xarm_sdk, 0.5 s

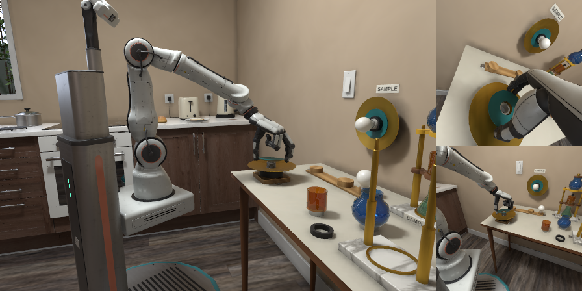R 480 -264 98, 1 -1 -100, 52 -85 1, 106, tips 21 2 177, 34 129 178, 9 129 178, -14 60 81, -31 58 74. Base. Camera -427 -929 366, 66 73 -19, 74 -68 -3
arm.set_servo_cartesian([479.9, -263.6, 98.1, 179.2, 0.1, 31.5])
arm.set_gripper_position(658)
arm.move_thumb(20.8, 2.2, 177.2)
arm.move_index(33.9, 129.2, 178.4)
arm.move_middle(9.0, 128.9, 178.2)
arm.move_ring(-14.4, 59.9, 81.5)
arm.move_little(-31.0, 58.4, 73.9)
base.move(0.0, 0.0, 0.0)

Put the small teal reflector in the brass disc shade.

arm.set_servo_cartesian([480.7, -262.7, 78.6, 179.2, 0.0, 31.5])
arm.set_gripper_position(565)
arm.move_thumb(21.8, 8.2, 177.2)
arm.move_index(33.8, 128.2, 178.5)
arm.move_middle(9.0, 125.0, 178.1)
arm.move_ring(-14.6, 59.7, 81.4)
arm.move_little(-30.5, 58.3, 73.8)
base.move(0.1, 0.0, 0.0)
